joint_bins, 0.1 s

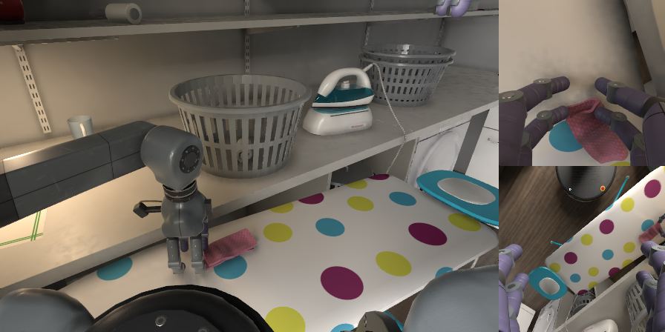R joints 159 28 -107 92 150 -106 -26, 449 -53 465, 0 0 -100, 0 100 0, 151, tips 22 -87 176, 22 87 176, -22 87 176, -22 -87 176. L joints 95 97 -99 118 -97 80 35, 473 407 -19, 12 2 -99, 97 23 13, 32, tips 22 25 176, 22 -25 176, -22 -27 175, -22 28 175. Torso joints 595. Camera 15 187 464, 86 17 -47, 19 -98 -1

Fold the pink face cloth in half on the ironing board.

128 128 128 128 128 128 128 255 128 128 128 128 128 128 128 128 128 128 128 128 128 128 129 128 129 129 128 54 128 128 128 128 128 128 128 129 129 128 128 128 128
